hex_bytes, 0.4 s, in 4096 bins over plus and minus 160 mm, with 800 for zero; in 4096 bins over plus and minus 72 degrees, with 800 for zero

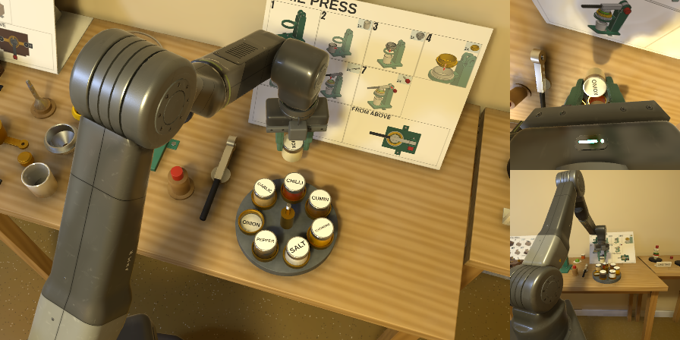R 73 876 563, -1 100 0, 100 1 3, 41. Base. Camera 957, 0 87 50, 100 0 0

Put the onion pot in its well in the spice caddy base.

53A5D05C57F8806756BCB800800800
